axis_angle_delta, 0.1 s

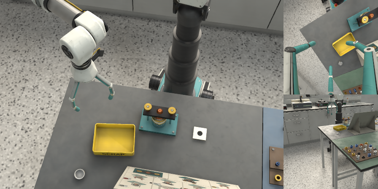R 450 -243 1006, 0 0 -100, 75 67 0, 122, tips 0 -67 200, 59 34 200, -59 34 200. Base. Camera 943 132 2065, -46 -17 -87, -33 94 -1

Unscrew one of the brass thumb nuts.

position: -1.8 4.6 0.1; rotation: 0.00 0.00 -1.00 23.3; gripper: 10.3; thumb: 0.0 1.1 0.0; index: -1.0 -0.5 0.0; middle: 1.0 -0.5 0.0
base: 0.0 0.0 0.0
